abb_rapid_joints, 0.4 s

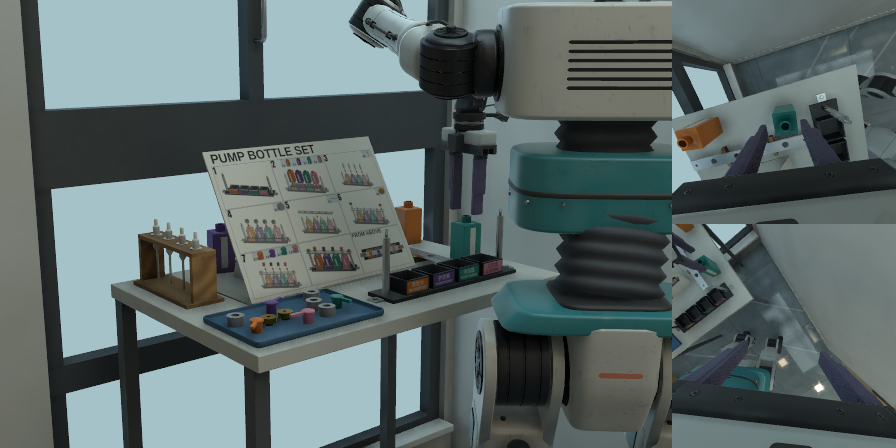R joints 149 47 -110 114 -45 98 -117, 315 -199 421, 0 0 -100, 0 -100 0, 128. L joints 107 25 -127 84 -70 64 -6, 520 165 119, 0 0 -100, -82 -57 0, 60. Torso joints 390. Base. Camera -1310 336 465, 98 6 -21, 6 -100 0
T_ROB_R: MoveAbsJ [149.4,47.3,-110.0,114.5,-44.6,98.1,-116.7], vmax, fine, tool0;
T_ROB_R: g_MoveTo 128.0;
T_ROB_L: MoveAbsJ [106.9,24.9,-126.9,84.2,-70.0,63.6,-5.9], vmax, fine, tool0;
T_ROB_L: g_MoveTo 59.9;
Set_torso [389.6];
Set_base [0.0,0.0,0.0];

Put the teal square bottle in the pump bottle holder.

T_ROB_L: MoveAbsJ [101.4,25.3,-124.8,83.2,-74.9,62.4,-4.9], vmax, fine, tool0;
